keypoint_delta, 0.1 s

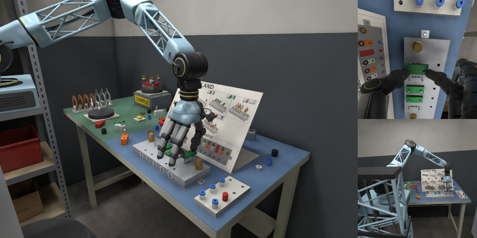R 30 356 676, -1 100 0, -75 -1 -66, 33, tips 0 -29 175, 30 95 176, 0 28 177, -30 95 176. Base. Camera 443, 0 35 94, 100 0 0

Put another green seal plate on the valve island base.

R497502499494500490515501510t500515495i500500500m500478492r500500500 B500500500
